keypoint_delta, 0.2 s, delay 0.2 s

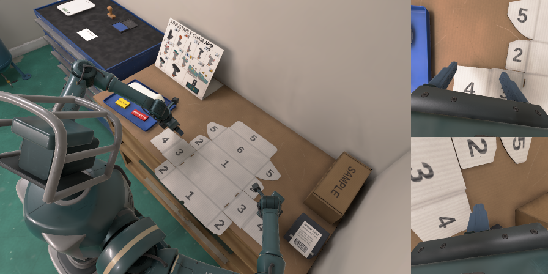R 323 994 386, 29 91 31, 63 -42 65, 0. L -96 972 776, 29 92 28, 66 2 -75, 90. Base. Camera 1845, 4 80 59, 100 -5 0

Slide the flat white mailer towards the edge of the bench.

R511535511501500500501500500 L522564518505497509495500500 B500500500
